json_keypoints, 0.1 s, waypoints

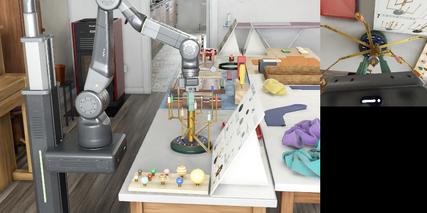R 469 -88 945, 0 0 -100, 17 -98 0, 34. Camera 566 -1750 1435, -12 95 -28, 99 12 -2
{"arm": {"points": [469.5, -87.4, 1064.7, 464.7, -61.2, 944.6, 474.0, -114.2, 944.7]}}

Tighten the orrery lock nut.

{"arm": {"points": [469.6, -87.6, 1065.7, 464.6, -61.3, 945.7, 474.3, -114.2, 945.8]}}
